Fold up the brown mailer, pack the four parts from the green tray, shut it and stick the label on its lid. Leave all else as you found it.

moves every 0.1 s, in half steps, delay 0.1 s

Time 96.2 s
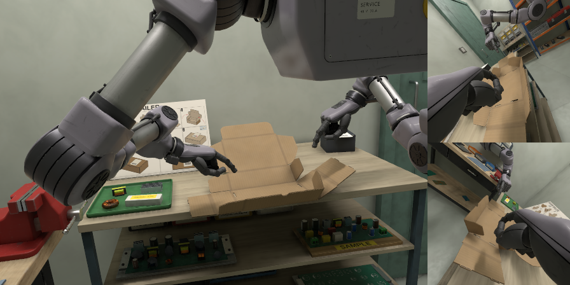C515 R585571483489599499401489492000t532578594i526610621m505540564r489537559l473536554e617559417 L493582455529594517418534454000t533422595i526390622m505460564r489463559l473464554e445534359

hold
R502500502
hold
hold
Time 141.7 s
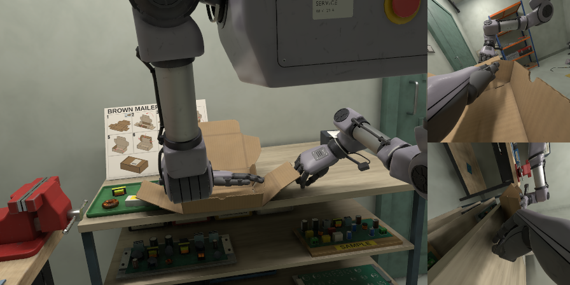C515 R563601484480583553404494472005t515536624i521558626m505556625r488558621l470558610e601561388 L508606468544588481411541480029t555396574i530357597m505347602r480356597l456378585e481557399

hold
Rt500499500
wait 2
Rt500503500m500498500r500499500l501497500
Rt500506500i500497500m500495500r500496500l501494500
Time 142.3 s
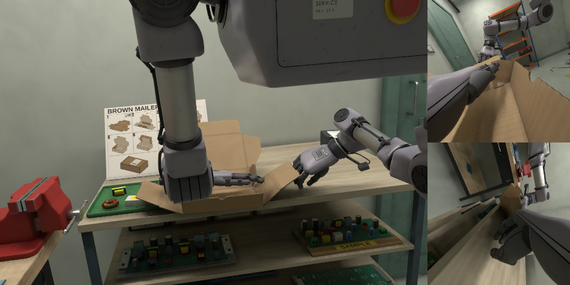C515 R563601484480582553404494472017t515531624i522564625m505563625r488563621l468564610e601561388 L508606468544588481411541480029t555396574i530357597m505347602r480356597l456378585e481557399

Rl501494500
Rt500505500i500497500m500495500r500495500l501493500
Rt500505500i500496500m500495500r500495500l501493500
Rt500505500m500495500r500495500
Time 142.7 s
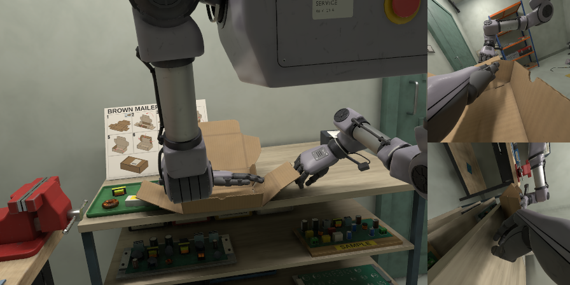C515 R563601484480582553404494472008t515537624i522561625m505558625r488559621l470557610e601561388 L508606468544588481411541480029t555396574i530357597m505347602r480356597l456378585e481557399

Rt500505500i500496500m500495500r500495500
Rt500504500i500496500m500496500r500495500
Ri500496500
Ri500496501
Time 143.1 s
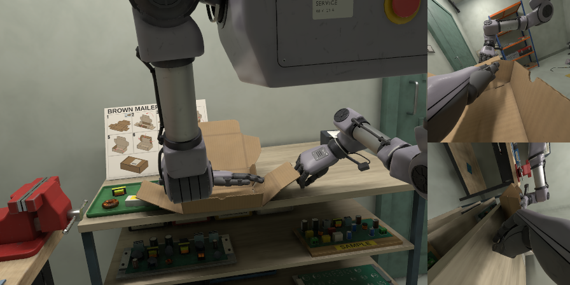C515 R563601484480582553404494472000t515542625i521556625m505552626r489553622l471552610e601561388 L508606468544588481411541480029t555396574i530357597m505347602r480356597l456378585e481557399

Ri500496500
Rt500504498i500499499m500498499
Rt501508497i500497498m500497499
Rt501505498i500499499m500498499
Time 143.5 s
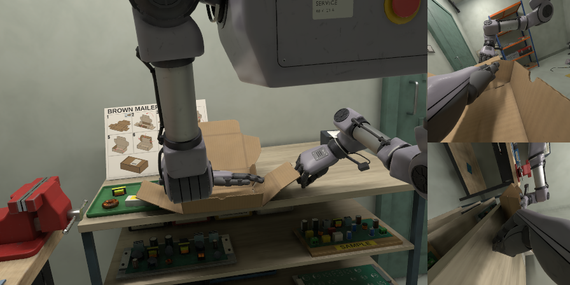C515 R563601484480582553404494472000t515542625i521553626m505551626r489551622l471552610e601561388 L508606468544588481411541480029t555396574i530357597m505347602r480356597l456378585e481557399

Rt501505499i500498499
R500502500502500500500
R500504498512500500500
R501508496522500502500
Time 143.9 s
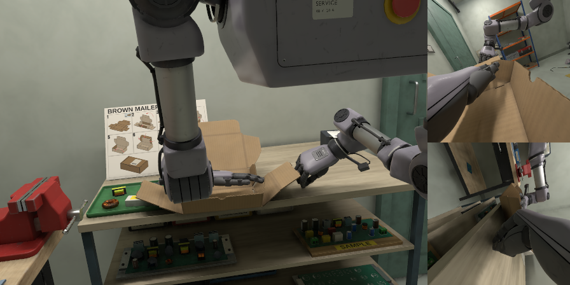C515 R563601484479582554404495471000t515543625i521554625m505551626r489551622l471552610e601561388 L508606468544588481411541480029t555396574i530357597m505347602r480356597l456378585e481557399

R501510496526500504500
R503510496526500504500
R502506498518500503500
hold
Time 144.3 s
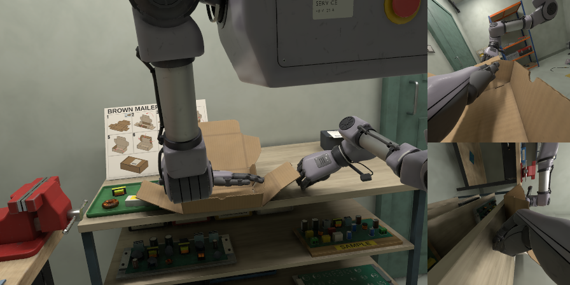C515 R564603484478571567404498471000t515544625i521554625m505551626r489551622l471552610e603560382 L508606468544588481411541480029t555396574i530357597m505347602r480356597l456378585e481557399

hold
hold
hold
hold
R500502500506500501500
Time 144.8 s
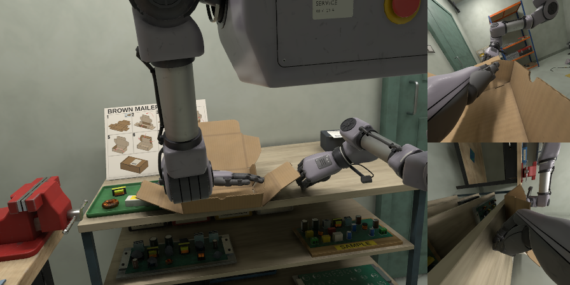C515 R564603484478570568404498471000t515544625i521554625m505551626r489551622l471552610e603560381 L508606468544588481411541480029t555396574i530357597m505347602r480356597l456378585e481557399

R500506498512500502500
hold
hold
hold
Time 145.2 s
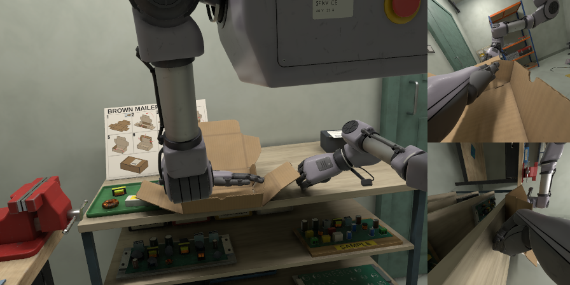C515 R564603484477565572404498471000t515544625i521554625m505551626r489551622l471552610e604560379 L508606468544588481411541480029t555396574i530357597m505347602r480356597l456378585e481557399

hold
R500498500486500498500
R498492502470500495500
R497488506464500494500
R499486506466500495500
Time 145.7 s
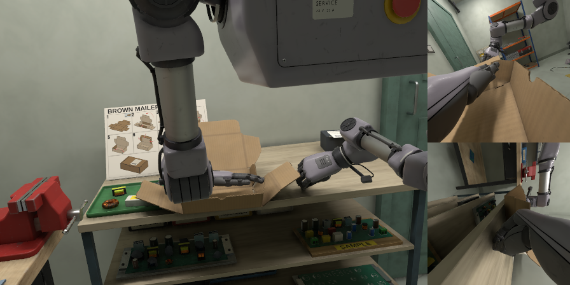C515 R564602483478572565404497471000t515544625i521554625m505551626r489551622l471552610e603560382 L508606468544588481411541480029t555396574i530357597m505347602r480356597l456378585e481557399

R502492502478500497500t500500499i500501500m500501499r500503500l499503500
Rt500493500i500505500m500508500r499509500l499507500
Rt500488500i501508500m500509500r499511500l498510500
Rt500488500i501508500m500510500r499509500
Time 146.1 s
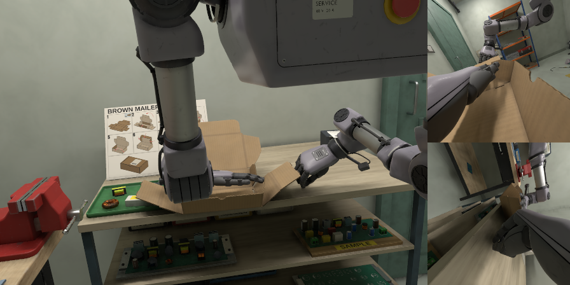C515 R564601484480582553404495472000t515542624i521556625m505553625r489554621l470555610e601561388 L508606468544588481411541480029t555396574i530357597m505347602r480356597l456378585e481557399

Rr500505500l499506500
hold
Rr500501500
hold
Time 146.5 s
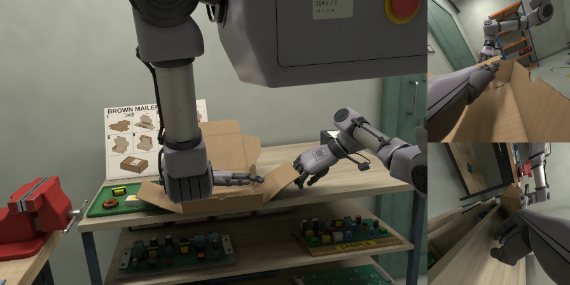C515 R564601484480582553404495472017t515531624i522564625m505563625r488563621l468564610e601561388 L508606468544588481411541480029t555396574i530357597m505347602r480356597l456378585e481557399

hold
Rt500501500m500499500r500499500l501497500
Rt500504500i500496500m500495500r500496500l501494500
Rl501494500
Rt500504500m500495500r500495500l501493499
Rt500504500i500496500m500495500r500495500l501493499
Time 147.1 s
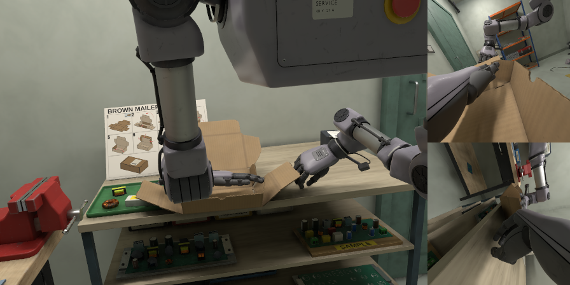C515 R564601484480582553404495472010t515534624i522560625m505559625r488560621l470558610e601561388 L508606468544588481411541480029t555396574i530357597m505347602r480356597l456378585e481557399

Ri500496500m500495500r500495500
Rt500504500i500496500m500495500r500495500
Rt500504500i500496500m500495500r500495500
Rt500504500i500496500
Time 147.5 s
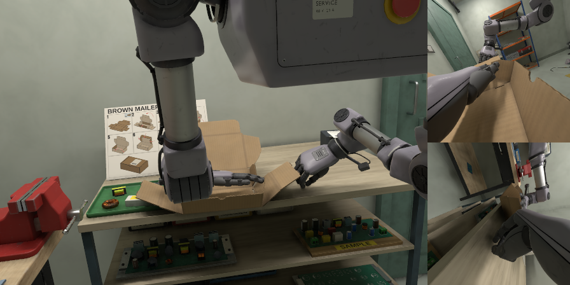C515 R564601484480582553404495472001t515538624i521556625m505553625r489554622l471552609e601561388 L508606468544588481411541480029t555396574i530357597m505347602r480356597l456378585e481557399

Rt500504500i500496500
Rt500501500i500499500
Rt501508497i500496498m500497498
Rt502515494i499492497m500496498
Rt502519492i499490496m500495497
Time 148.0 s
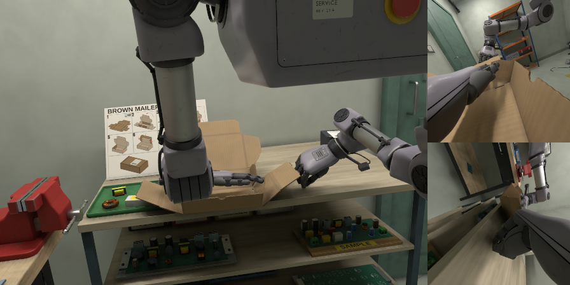C515 R564601484480582553404495472000t515542624i521553625m505550625r489551622l471552609e601561388 L508606468544588481411541480029t555396574i530357597m505347602r480356597l456378585e481557399

Rt501510497i500494498m500497499
Rt501501500i500498500m500499500
Ri500499500
R504498501495500503500t500501499 L500498500
R524486502478500521500t500497500i500503500m500504500r500505501l499504501 L498490500
R544472501461502540500t500488500i501513501m500511500r499511500l497513501 L496480499498502500500
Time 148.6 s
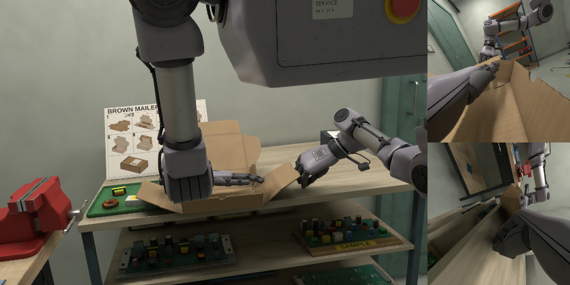C515 R564601483478583551404492472000t515542624i521553626m505550625r489551622l471552609e607560390 L508606468544588481411540480029t555396574i530357597m505347602r480356597l456378585e481557399

R546462501453500551500t500483501i501515501m500517502r499515500l497515501 L494464501496502501500
R527458498450496557500t500484501i501513500m500513500r499511499l498511500 L484446499491502503500
R501456496452494559500t500491500i501507499m500510500r499510500l499507499 L458416499485504506500
R485456494456494560500m500505499l499504499 L441398501479506507500
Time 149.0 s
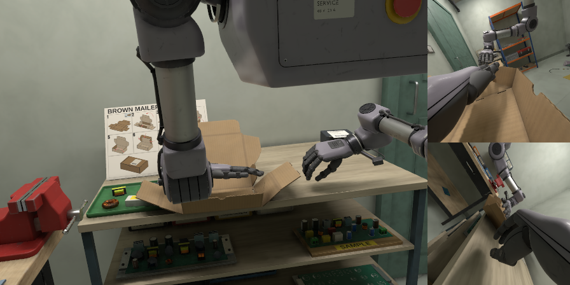C515 R570594482452583526413456479023t515527625i522567626m505565626r488565622l468566610e625555399 L506599467543588478410539480029t555396574i530357597m505347602r480356597l456378585e480557399

R467454491456492560500 L455426503485504506500
R455456489461492556500 L482472501493502503500
R467472491474494536500
R486490496
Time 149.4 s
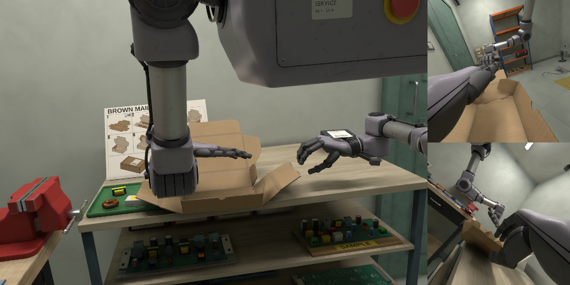C515 R562583479418557498443418496031t515524624i523570625m505570625r487570622l467570609e624554408 L498584467539587469408533479029t555396574i530357597m505347602r480356597l456378585e474556402

hold
hold
R480514499t500501500i500498500m500498500r500498500l500499500
R460524498t500505500i500495500m500495500r500495500l501495500
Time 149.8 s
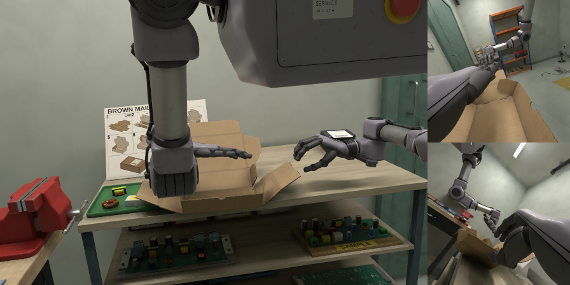C515 R561582479417555496445417497031t515524624i523570625m505570625r487570622l467570609e624554409 L498585467539587468408533479029t555396574i530357597m505347602r480356597l456378585e474556402

R446530497t500505499i500497499m500498499
R450528496t500500501i500499500m500499500r500499500l500499500
R470518497t500501500i500498500m500498500r500499500l500499500
Rt500505499i500497500m500498500
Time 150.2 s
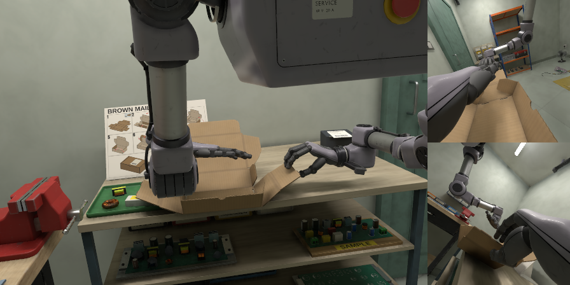C515 R551588478417555496445417498023t515528624i522567625m505567625r488566622l468566609e615556409 L498585467539587468408533479029t555396574i530357597m505347602r480356597l456378585e474556402

Rt500501500i500499500m500499500
Rt500502500i500499500m500499500r500497500l500498500
Rt501507498i500496499m500498499r501494500l501495500
Rt500501500i500497500m500497500r500497500l500498500
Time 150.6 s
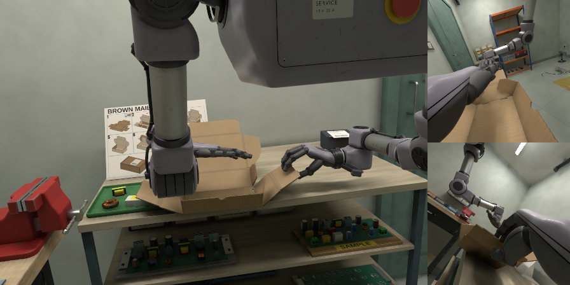C515 R550588478417555496445417497020t515530624i522565625m505565625r488564622l468565609e613557409 L498585467539587468408534479029t555396574i530357597m505347602r480356597l456378585e474556402

Rt500502500i500496500m500496500r500496500l501496500
Rm500496501r500495500l501496500
Rt500502501i500496500m500496500
Rt500502501i500496500m500495500r500495500l501496500
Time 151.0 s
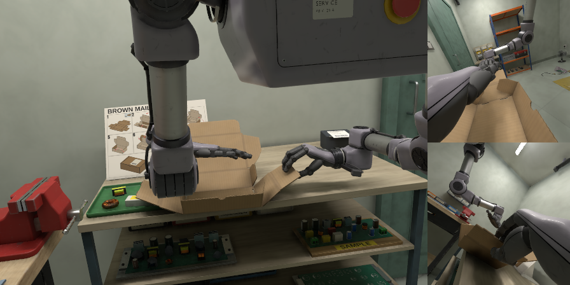C515 R550588478417555496445417497013t515533624i522561625m505561625r488559622l469561609e613557409 L498585467539587468408534479029t555396574i530357597m505347602r480356597l456378585e474556402

Rt500503500i500496500m500495500r500495500l501496500
Rt500505500i500496500m500495500r500495500l501496500
Rt500505500i500496500m500495500l501496500
Rt500504500i500496500m500495500r500498500l501496500
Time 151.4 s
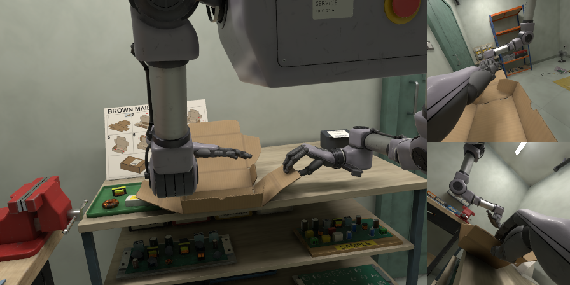C515 R550588478417555496445417497005t515536624i521556625m505555625r489553622l470556609e613557409 L498585467539587468408534479029t555396574i530357597m505347602r480356597l456378585e474556402

Rt500501500i500496500m500499500
Rt501510496i500497498m500498498r500498499l501497500
Rt502518492i499493496m500497497r500497498
Rt502523490i499491495m500495497r500496498
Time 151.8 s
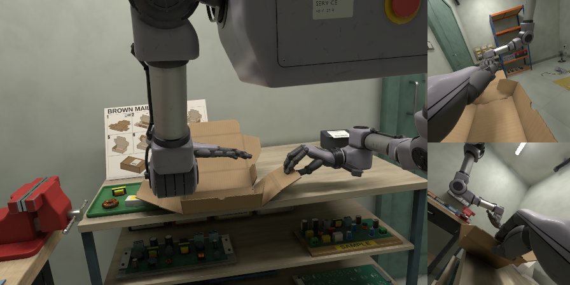C515 R550588478417555496445417497000t515537625i521552625m505553625r489552622l471552609e613557409 L498585467539587468408534479029t555396574i530357597m505347602r480356597l456378585e474556402

Rm500494497
Rt502519492i499490496r500497499
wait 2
R512500504
R525500506500498500500
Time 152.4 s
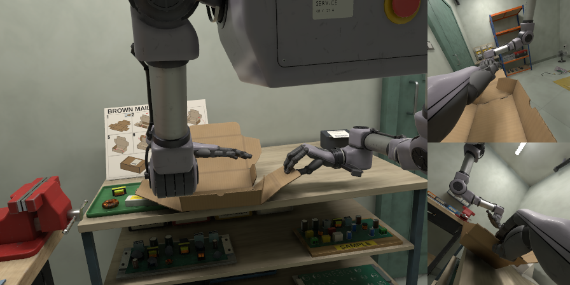C515 R550588478417555496445417497000t515540623i521553625m505553625r489552622l471550609e613557409 L498585467539587468408534479029t555396574i530357597m505347602r480356597l456378585e474556402

R547500510500496500500
R563500510500496500500
R579500513500494500500
R589500516500492500500
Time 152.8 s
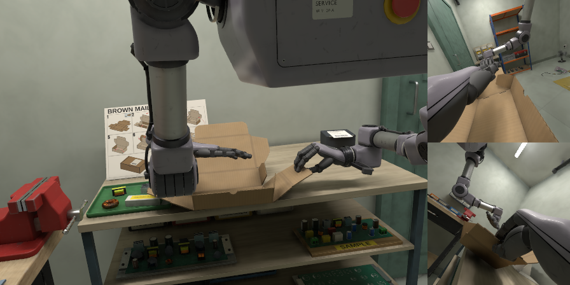C515 R561589480417555495445417496000t515540623i521553625m505553625r489551622l471550609e619554412 L498585467539587469408534479029t555396574i530357597m505347602r480356597l456378585e474556402

R592500519498492500500
R591500517500492500500 L500500500
R583500513500492500500
R569500511500494498500
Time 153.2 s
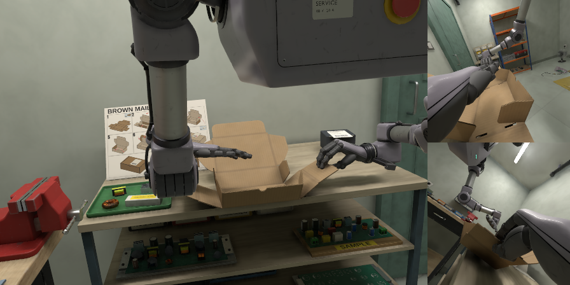C515 R580588483417555490446416493000t515540623i521553625m505552625r489551622l471550609e627548421 L498585467539587469408534479029t555396574i530357597m505347602r480356597l456378585e474556402

R553500511500496498500
R535500508
R516502503498498500500
R504502501
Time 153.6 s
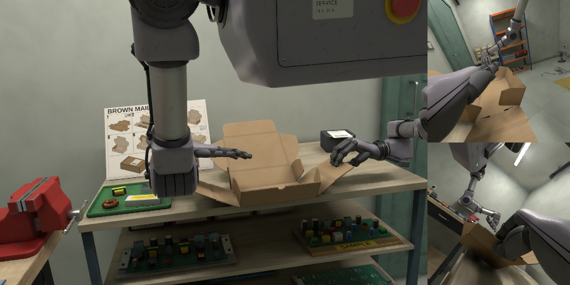C515 R590588485417555487446416492000t515540623i521553625m505552625r489551622l471550609e630543429 L498585467539587469408534479029t555396574i530357597m505347602r480356597l456378585e474556402

hold
hold
Rt502515495i499492497m500496499
Rt501505498i500497499m500499499r500499500
Rt500499500i500501500m500501500r500501500
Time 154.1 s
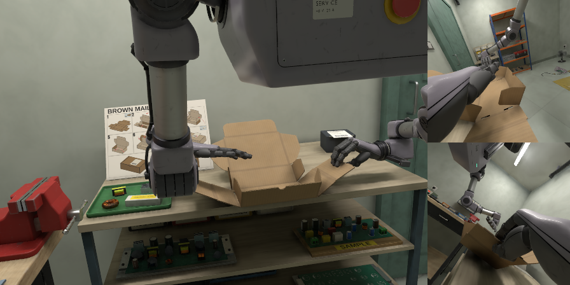C515 R590588485418555487446417492000t515540624i521553625m505553625r489551622l471550609e629543429 L498585467539587468408534479029t555396574i530357597m505347602r480356597l456378585e474556402

R500500500l500501500
Ri500501500m500501500r500501500l500502500
Rt500500499i500501500m500501500r500502500
Rt500498500i500503500m500503500r500503500l499504500
Rt500493500i501508500m500508500r499508500l498507500
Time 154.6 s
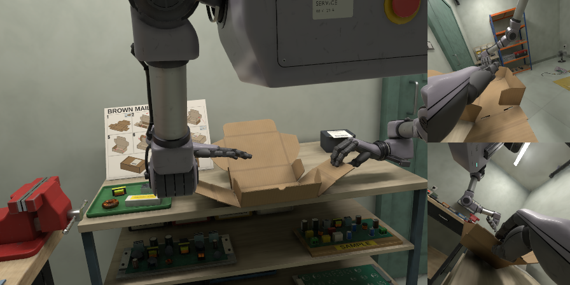C515 R590588485418555487446417492002t515537624i521555625m505554625r489553622l471552609e629543429 L498585467539587468408534479029t555396574i530357597m505347602r480356597l456378585e474556402

Rt500491500i501509500m500509500r499508500l498511500
Rt500494500m500508500r499509500l498508500
Rt500497501l498507500
Rr500504500l499504500
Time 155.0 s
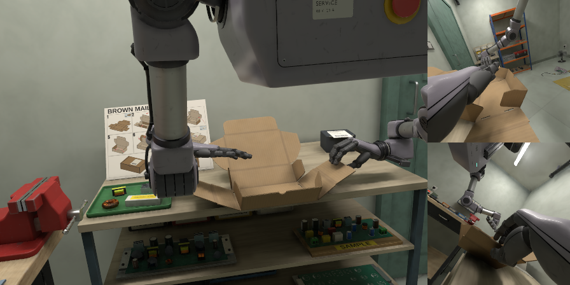C515 R590588485418555487446417492018t515530624i522563625m505563625r488561622l469562609e629543429 L498585467539587468408534479029t555396574i530357597m505347602r480356597l456378585e474556402

R504498501
R528488502
R550474506500500498500
R539458506502502486500
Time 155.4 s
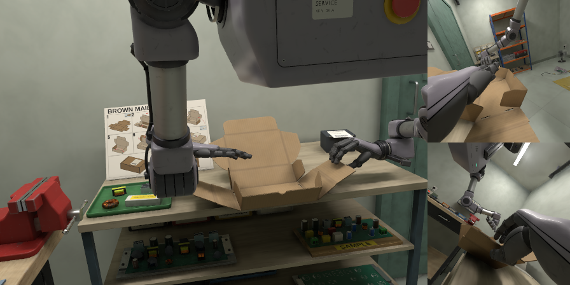C515 R592588485418555487446416492021t515529625i522564625m505565625r488565622l468566609e630542430 L497585467539587468408533479029t555396574i530357597m505347602r480356597l456378585e474556402

R510444502504506474500
R491438494505508470500
R483444491503508468500
R469462491503508456500
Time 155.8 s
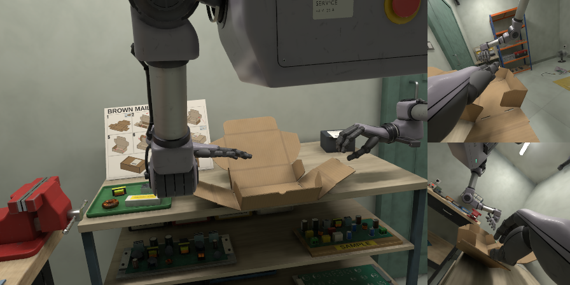C515 R597578486426567491433426492021t515529625i522564625m505565625r488565622l468566609e642540420 L498585467539587468408534479029t555396574i530357597m505347602r480356597l456378585e474556402

R454482486505506446500
R444488483505506442500
R438486482505506442500
R438486484505506442500
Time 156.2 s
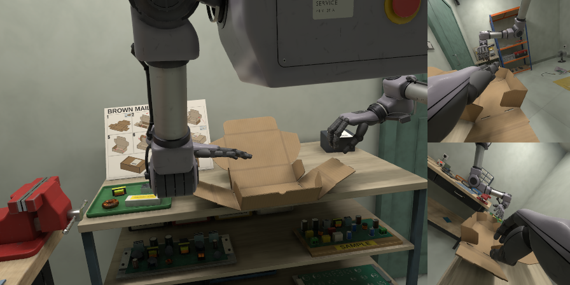C515 R589573483456590496410456494021t515529625i522564625m505565625r488565622l468566609e646540411 L498585467539587468408534479029t555396574i530357597m505347602r480356597l456378585e474556402

R443486487505506446500
R466490495503504468500
hold
R504500501500500498500
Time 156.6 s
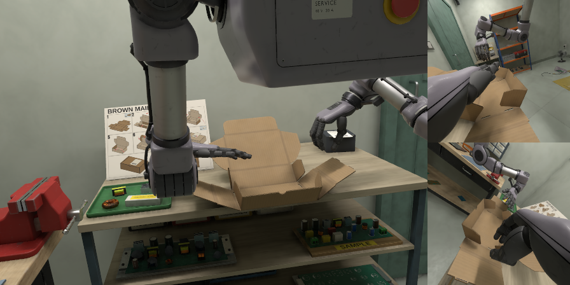C515 R579571481489599500401489497021t515529625i522564625m505565625r488565622l468566609e626552411 L497585467538587468408533479029t555396574i530357597m505347602r480356597l456378585e474556402

hold
hold
hold
R502500500
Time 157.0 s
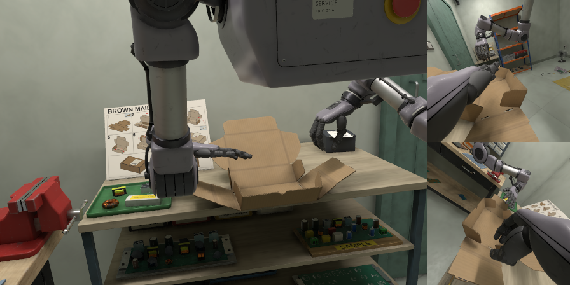C515 R580571481490599500401490497021t515529625i522564625m505565625r488565622l468566609e626552411 L498585467539587468408533479029t555396574i530357597m505347602r480356597l456378585e474556402

R502500500
R502500500
hold
hold
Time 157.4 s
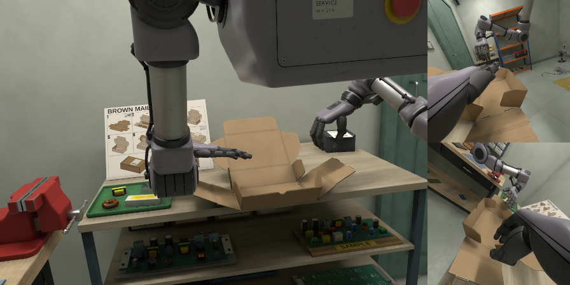C515 R580571481490599500401490497021t515529625i522564625m505565625r488565622l468566609e626552411 L498585467539587468408534479029t555396574i530357597m505347602r480356597l456378585e474556402

hold
Rt501500500i500502501
Rt520509499i501512502m500508503r500502501
Rt542527489i505546496m500526505r499512502l499507500
Rt548545473i507564482m500558498r496542500l496519499
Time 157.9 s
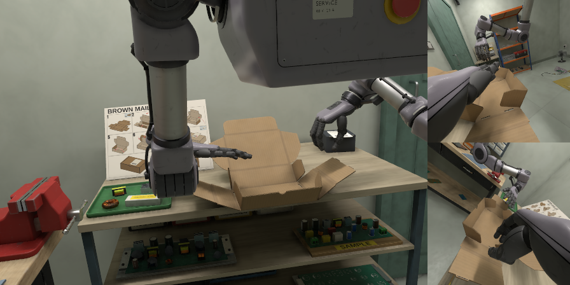C515 R580571481490599500401490497023t526533625i523572627m505569627r488566622l468566609e626552411 L498585467539587468408534479029t555396574i530357597m505347602r480356597l456378585e474556402

Rt530556459i507561472m500570483r494568483l492539490
Rt504550460i504533478m500559473r494563475l491543482
Rt489532475i502513489m500532478r496537477l492535479
Rt489513490i501505495m500508493r499508493l497513491
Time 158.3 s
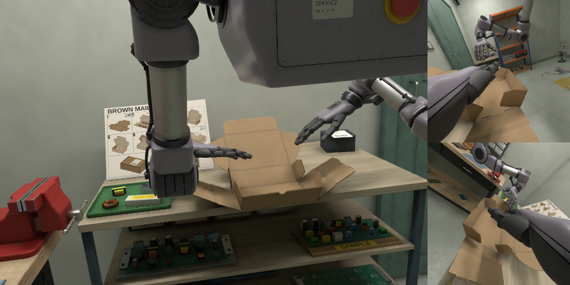C515 R580571481490599500401490497033t568594581i530639602m505645610r481637606l459609597e626552411 L498585467539587468408534479029t555396574i530357597m505347602r480356597l456378585e474556402

Rt492502501i500498503m500486510r500496503l499505495
Rt493492510i499488511m500436522r504460520l503488509
Rt488485515i497474519m500399491r508413504l511451513
Rt480481515i497476516m500410449r508404461l516422487
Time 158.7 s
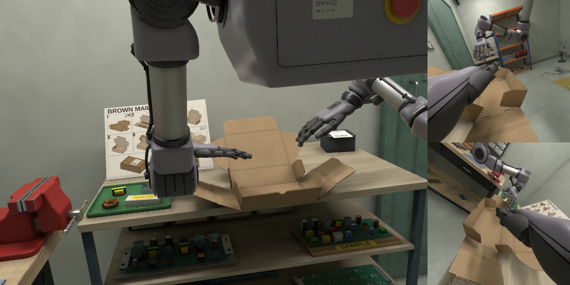C515 R580571481490599500401490497010t555597582i529634607m505610626r483618617l458611595e626552411 L498585467539587468408534479029t555396574i530357597m505347602r480356597l456378585e474556402

Rt482484511i498484509m500452443r504439441l513433459
Rt487494501i499491504m500490466r501481455l506468452
Rt494495501
Rm500501494r500500494
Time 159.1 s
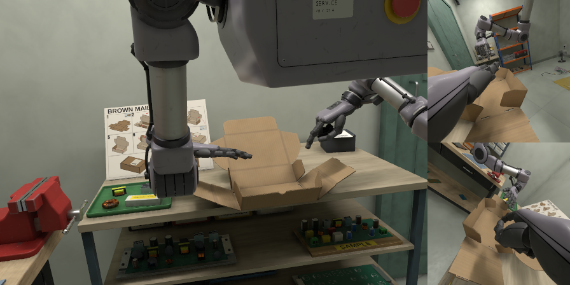C515 R580571481490599500401490497000t535581594i527612621m505539569r489537564l473535559e626552411 L498585467539587468408534479029t555396574i530357597m505347602r480356597l456378585e474556402

R486506500t499497502r500501495l500501497
R439524500501498496500t499499501
R399544498501494492500
R389560496500492490500
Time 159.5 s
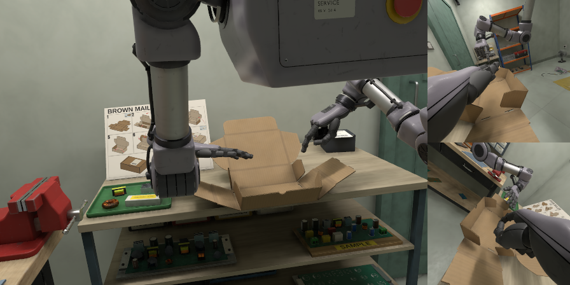C515 R570576481492600500400492495000t533578595i526610621m505540564r489537559l473537554e606558411 L498585467539587468408534479029t555396574i530357597m505347602r480356597l456378585e474556402

R417570497500494490500
R450586498501496492500
R472596500501496494500
R484596497501498496500
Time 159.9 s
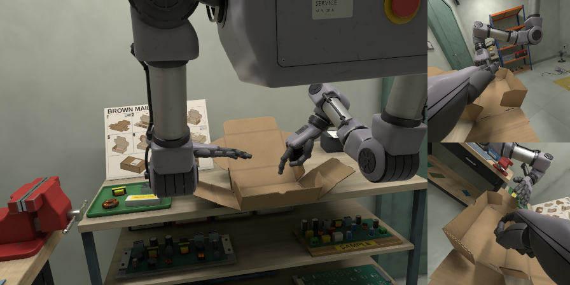C515 R558590481497600500400497492000t533578595i526610621m505540564r489537559l473537554e585559409 L498585467539587468408533479029t555396574i530357597m505347602r480356597l456378585e474556402

R492584499
R498560500
R500538500
R502524500
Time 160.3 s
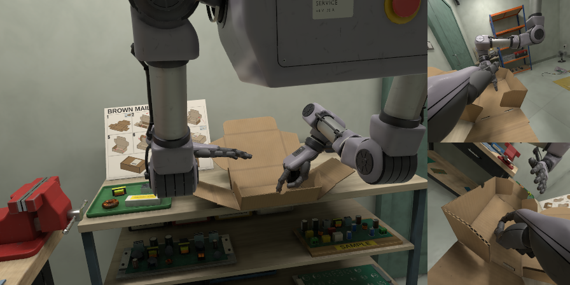C515 R556605481498600500400498491000t533578595i527613620m505540564r489537559l473537554e583559407 L498585467539587469408534479029t555396574i530357597m505347602r480356597l456378585e474556402

R501524496i500497501
Ri500496502
Ri499493503
R499516494i499491504
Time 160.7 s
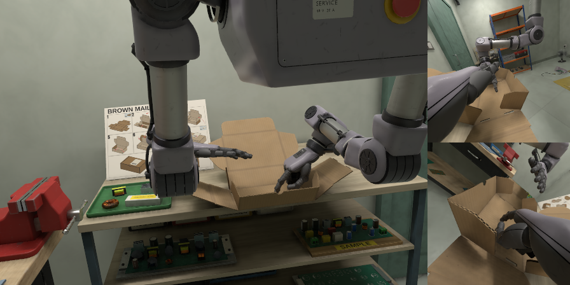C515 R556606481495600500401495491000t533578595i527619617m505540564r489537559l473537554e585559407 L498585467539587469408534479029t555396574i530357597m505347602r480356597l456378585e474556402

Ri499490505
Ri499489506 L496504510496502499500
Ri499488506 L493518541490504500500
Ri499487506 L490530573483506503500
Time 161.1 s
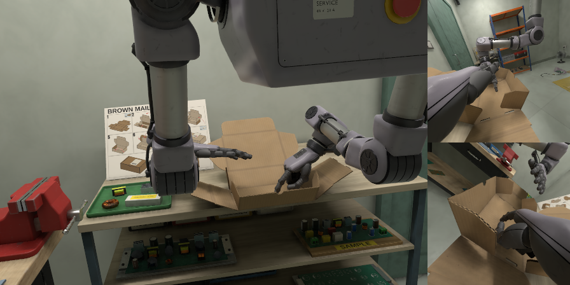C515 R556606481494600499401494491000t533578595i527618618m505540564r489537559l473537554e585559407 L498585469539586467408534479029t555396574i530357597m505347602r480356597l456378585e474555404

L492536574483506503500
Ri499486506 L495538544485506504500
Ri498485506 L495540507
Ri498484506 L498534486
